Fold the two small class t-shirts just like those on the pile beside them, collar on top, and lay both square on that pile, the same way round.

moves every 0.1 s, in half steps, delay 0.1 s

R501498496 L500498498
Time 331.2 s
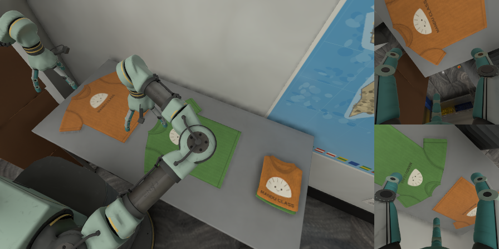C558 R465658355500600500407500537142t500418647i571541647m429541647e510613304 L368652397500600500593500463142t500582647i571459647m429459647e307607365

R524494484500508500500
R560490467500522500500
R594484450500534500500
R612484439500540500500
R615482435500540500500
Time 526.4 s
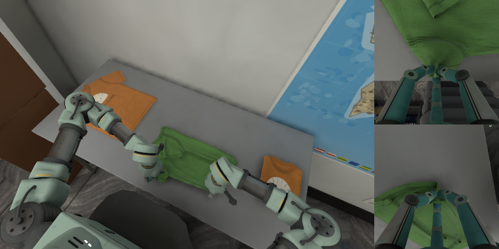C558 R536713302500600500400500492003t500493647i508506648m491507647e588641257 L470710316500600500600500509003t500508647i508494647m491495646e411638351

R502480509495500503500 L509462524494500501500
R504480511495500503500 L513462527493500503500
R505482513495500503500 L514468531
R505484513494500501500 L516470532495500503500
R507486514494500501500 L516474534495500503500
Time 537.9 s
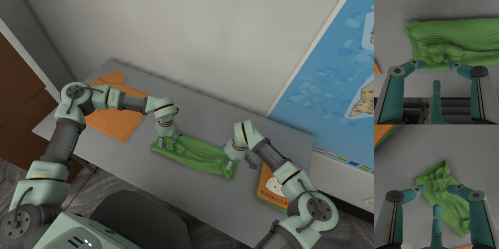C558 R554698330500600500400500492050t500467647i528517646m472516647e583630266 L484697353500600500600500509049t500533646i528484647m471483647e415626350

R498498498t500505500i497498500m503498500 L498498498502500498500t500496500i496502500m504502500
R507502497500500510500t500512500i490494500m510494500 L498502489511500494500t500492500i493504500m507504500
R513508496500502522500t500507500i495497500m505497500 L496508481525500489500t500494498i492505497m508505497
R522514494500504533500t500507497i491495497m509495497 L495514474533500486500t500498500i498502500m502502500e481516502
R522518494499506535500t500503500i498498500m503498500 L495516473536500483500t500496500i496502500m503502500
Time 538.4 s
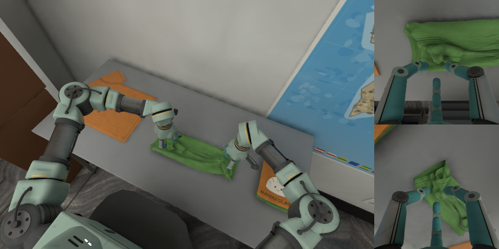C558 R556699330493600499401493492034t500476647i522513647m478513647e584631265 L484698352504600508600495509035t500526646i522487645m478487645e413626350

R522520494499506535500t500505498i495497498m505497498 L495518474536500483500t500498501i498501501
R517522495499504535500t500512496i487492494m513492494 L495520476536500483500t500496501m503502501
R515522497499504535500t500500501i499500501m501500501 L494522478536500483500t500494498i492505497m508505497
R513524496499504535500t500501500i497499500m503498500 L496524481536500483500t500486494i483510491m518510491
R511524498499506535500t500494503i506503504m494504504 L497526483536500483500t500500501i501500500m500499500
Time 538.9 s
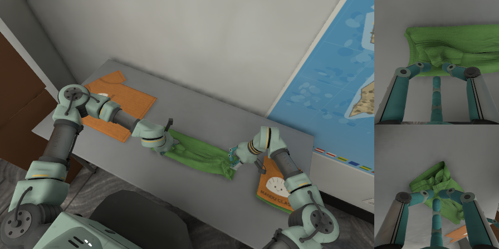C558 R559704329468595499405468496015t500484645i513508644m487508644e587639260 L484703348516593534598481506022t500520645i516491645m483491645e411629350

R509524498500506533500i504502502m496502502 L497526485536502483500t500505502i506497503e529506500
R507524497499504524500 L498526487527502487500e539484498
R503524496499502514500 L499522494t500503501e544460495
R493518496 L502518502e534470495
R484512499 L504512511
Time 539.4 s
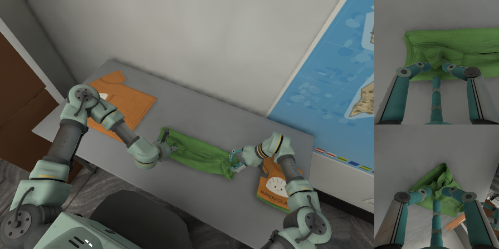C558 R561710329450587499413450499025t500480647i518510646m483510647e587647259 L484708346524582551596472500027t500522646i519490646m482489646e417628350

R476508499 L505510517
R476506499 L506508520
R476506499 L506506520
R478506498 L507504518
R484504497 L504502511
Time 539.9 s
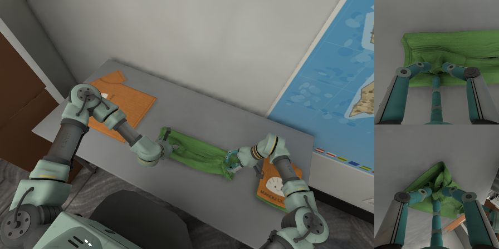C558 R557712329450587499413450499025t500480647i518510646m482510647e586649259 L486711350524582551596472500027t500522647i519490646m481489646e418627350

R490500498
hold
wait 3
L498500500
R496496499
hold
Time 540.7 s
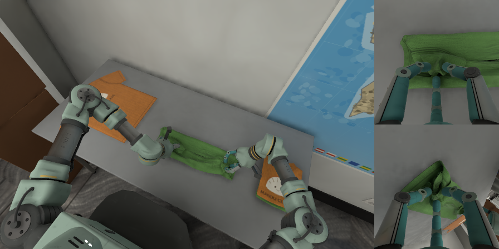C558 R555713329450587499413450499025t500480647i518510646m482510647e586649259 L486711351524582551596472500027t500522647i519490646m481489646e418628350

hold
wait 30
Rt500503500i498499500m502499500 L498500500502498498500t500497500i498501500m501501500
R498498498502500500500t500505500i496498500m504498500 Lt500495500i496502500m503502500
Rt500505500 L498502498t500495500
Rt500505500i496498500m504497500 L498502498t500495500i496502500m503502500
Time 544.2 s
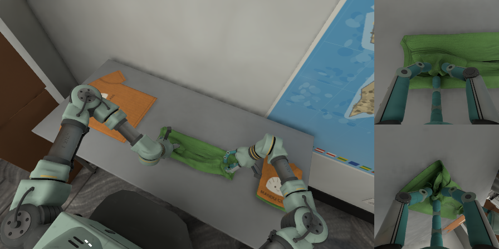C558 R555713329450587499413450499021t500482647i516510647m484509647e586649259 L486712351524582552596471501024t500520647i517490646m482489646e418628350

R496498499t500505500i496497500m504497500 L500504498t500495500i496502500m503502500
Rt500505500i496497500m505497500 Lt500495500i496502500m503502500
R496500499t500505500i496497500m505498500 L500502500t500495500i496502500m503502500
Rt500505500i495498500m505498500 L498502500t500495500i496502500m503502500e502498500
Rt500505500i495498500m505497500 Lt500495500i496502500m503502500
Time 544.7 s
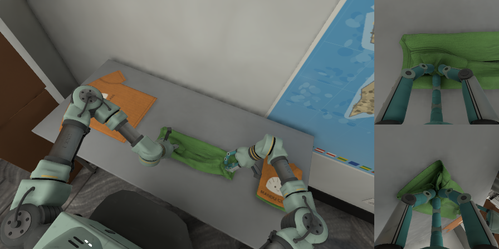C558 R555713329450587500413450499007t500489647i511506647m490506647e586650259 L486713351524582552596471501011t500512647i512493647m487492646e419629350

Rt500506500i495497500m505497500 Lt500495500i496503500m504502500
Rt500507499i494497499m506496499 Lt500495500i496503500m504502500
Ri493496498m503498498 L498498500t500494499i495503499m504502500
Rt500503498i492495498 Lt500493499i494504499m504503500
Rt500509496i491494495m510493495 Lt500497499i495504499m505503500
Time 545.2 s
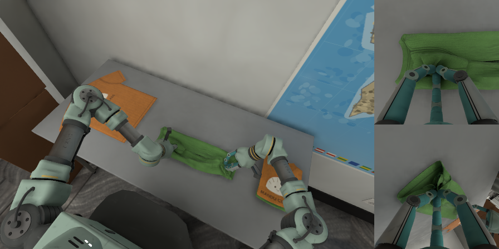C558 R555713329450587500413450499003t500492649i508505649m491506649e586650259 L486713352524582552596471501003t500507648i509494648m490494647e419629350

Rt500518490i481488486m521487486 Lt500497498i498503498m506504499
Rt500526483i472483475m530482476 Lm507505499
Rt500528481i470481472m533480472 Lm508505498
Ri471482473 Lt500491496i490506495m509506494
Lt500482490i479512487m519512485
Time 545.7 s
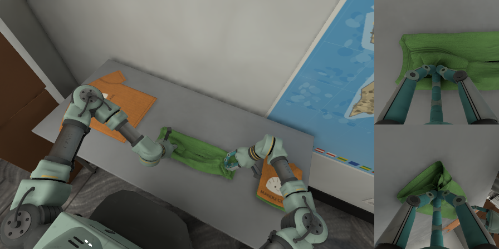C558 R555713329450587500413450499000t500493648i505505648m492506648e586650259 L486713352524582552596471501001t500508648i508495648m493495649e419629350

Ri472482474 Lt500474484i470518477m528517475
Lt500474482i472517475m529519473
hold
R498496498 L498494498
R499488494 L496476499t500475483m528516475
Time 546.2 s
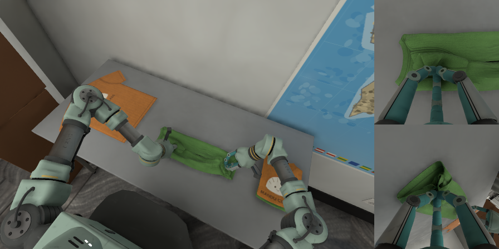C558 R555713329450587500413450499000t500493648i505505647m493506648e586650259 L486713352524582552596471501000t500505647i505496646m494498647e419629350

R502478490 L493454503
R505470487 L491438504
R505466485 L491432504
R505466485i473481475 L491434504
R505466487498500500500 L491434504
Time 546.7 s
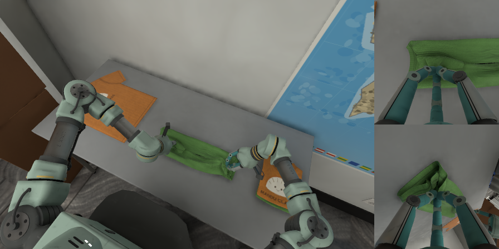C558 R556709327450587500413450499000t500493648i503505647m493506648e588648257 L485703352524582552596471501000t500505647i504496646m494497647e416623350

R505468487 L491432506t500479486i475515480m526514479
R507468487 L491432506
R507468485 L491432504t500478486m526515479e476454489
R505470485 L491436504t500483489i480512485m520512484e478454487
R502478488 L493454503t500489493i487508491m513508491
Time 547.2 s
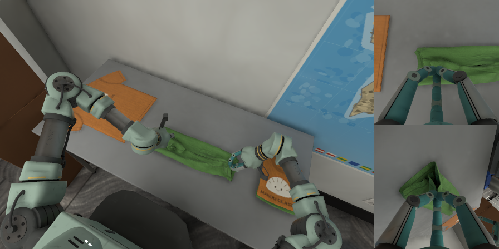C558 R558702325450587499413450499000t500493648i503505646m493506648e589644255 L483690354524582552596471501000t500505647i504496647m494497647e411613348

Lt500495497i495503497m506504496
R498494498 Lt500496497i496502498m504503497
Li496502498
Lt500496497
L498498498
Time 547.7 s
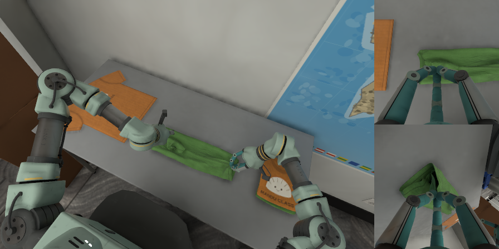C558 R558701324450587499413450499000t500493648i503505646m493506648e590643254 L483686354524582552596471501000t500507647i505496647m492497647e409608346

L498500498498500500500i496502497m504503497
L503512496491500502500t500502499i502498499m499500499
L507526495487500505500t500513500i512492500m489494500
L509536494482502509500t500521500i519489501m483490500
L509540494480502510500t500518500
L509542494480500510500
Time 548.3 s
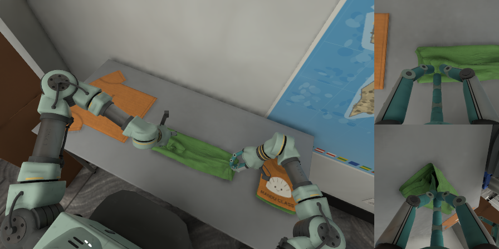C558 R558700324450587499413450499000t500493648i503505646m493506648e590643254 L484689354522585547596474502019t500519647i514490646m485493647e410611347

L509542494480500508500t500503500i504498500m496497500
L507542493480500508500
L507542495480500508500t500499500i500501499m500499500
L507542497480500510500
L507542497480500510500m501500500
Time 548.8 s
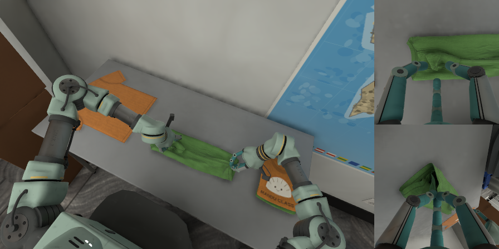C558 R558701324450587499413450499000t500493648i503505646m493506648e590643254 L486699352516593533598481505040t500529647i524485647m475487647e414617349

L506542499480500510500t500499500
L504542501480500508500
L502534502
L500526500
L498520500498500500500
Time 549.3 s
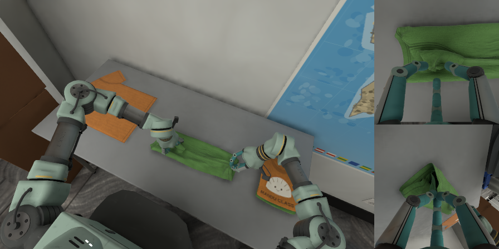C558 R558701324450587499413450499000t500493648i503505646m493506648e590643253 L487709352509598519599489508039t500527647i524486646m476487647e417624350

L498518500
L498518502
L500516502
hold
hold
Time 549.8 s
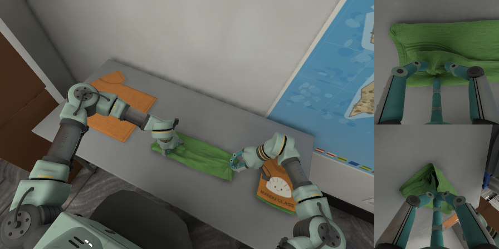C558 R558701324450587499413450499000t500493648i503505646m493506648e590643253 L488713352509598518599489508038t500527647i524486646m476487647e418627350

hold
hold
L496498497500502502500t500495500i496502500m505502500
hold
L496500497502500502500t500495500i496502500m505502500
Lt500495500i496503500m504503500
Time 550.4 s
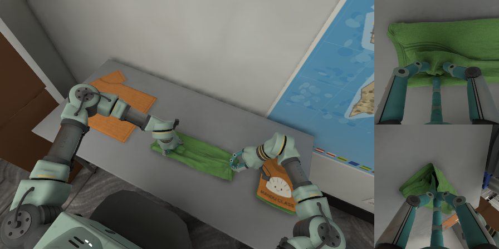C558 R558701324450587499413450499000t500493648i503505646m493506648e590643253 L487714352509598518599490507031t500523647i521488646m480488647e418627350

Lt500495500m504503500
L498498498t500495500i496503500m504503500
L497498495t500495500i496502500m505502500
Lt500495500i496502500m505502500
Lt500495500i496502500m505503500
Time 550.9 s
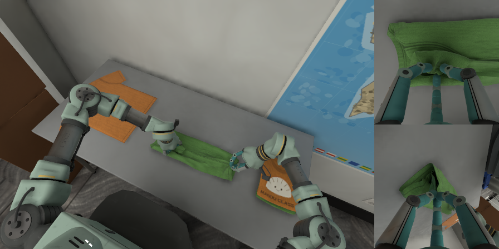C558 R558701324450587499413450499000t500493648i503505646m493506648e590643253 L487714352508598519599490508017t500516647i516491646m486492647e419627350

Lt500495500i496502500m505503500
L498498498t500495500i496502500m505503500
Lt500495500i496503500m505503500
Lt500495500i496503500m505503500
L496498497t500494500i496503500m506504499
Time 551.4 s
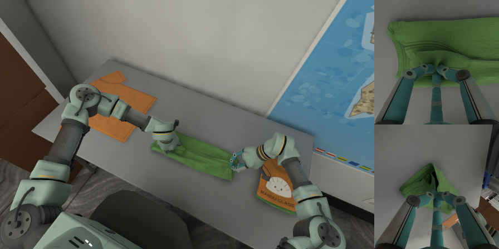C558 R558701324450587499413450499000t500493648i503505646m493506648e590643253 L487714352508598519599490508004t500509647i511494647m492495648e419627350

Lt500493499i495503500m507504499
Lt500497498i494503499m503502498
Li493504499
Lt500494497i495503497m507505496
Lt500485493i485509490m517511490
Lt500476487i475515480m527516480
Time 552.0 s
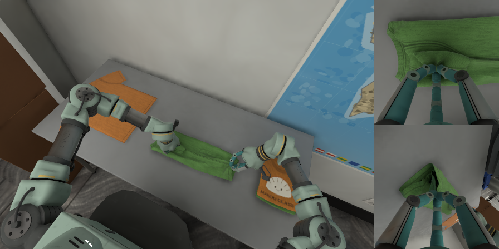C558 R558701324450587499413450499000t500493648i503505646m493506648e590643253 L487714352508598519599490508002t500508648i509495649m492495649e419628350

Lt500472482i469519473m533520472
Lt500472482
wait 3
L496474501
L493452503
L493430505
L491426504
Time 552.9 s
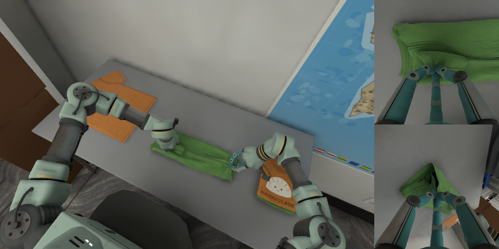C558 R558701324450587499413450499000t500493648i503505646m493506648e590643253 L487710352508598519599490508001t500507648i507494648m493494648e418626350

L491426504
L491428504
L491428504498500498500
L491428504
L491426504
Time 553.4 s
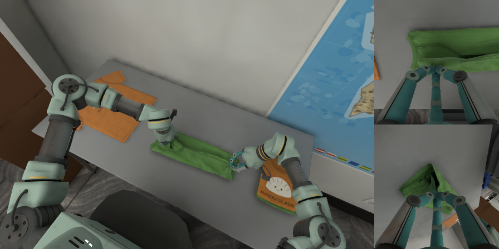C558 R558701324450587499413450499000t500493648i503505646m493506648e590643253 L485695353509598519599490508001t500507648i507494648m493494648e414616348

L491430504
L493450503
L496474501
hold
hold
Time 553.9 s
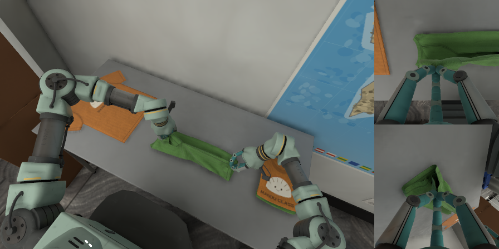C558 R558700324450587499413450499000t500493648i503505646m493506648e590643253 L484684354509598518599489508001t500507648i507494648m493494648e410609347

hold
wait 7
R498494500 L498494502
R502482511504502499500 L502482513504500499500
R504468521511502496500 L505468524509500496500e501482494
R506458530513500495500 L510456533513500495500e502476492
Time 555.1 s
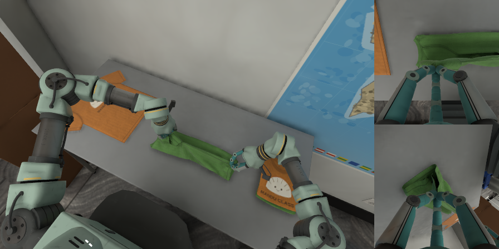C558 R558699325450587500413450499000t500493648i503505646m493506648e590643254 L484683355509598519599489508001t500507648i507494648m493494648e410609346

R508456530516500493500 L509452536513500495500e502472490
R508456532516500493500 L509452536513500495500e502480492
R510456533516500493500 L509452536511500494500e502480492
R508456532516500493500 L511454537513500495500e503486495
R508454532516500493500 L511452537513500495500e503484495
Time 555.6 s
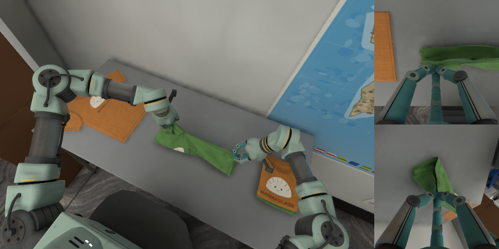C558 R560691332454588510411455494000t500493648i503505646m493506648e590639255 L487674363513595528599484506001t500507648i507494648m493494648e410603345

R506456530516500493500 L511454537513500495500
R508454530514500493500 L511452537513500495500
R508454530514500493500 L511452537513500495500
R508456532514500493500 L511452537513500495500
R508456532516502493500 L511452537512500492500
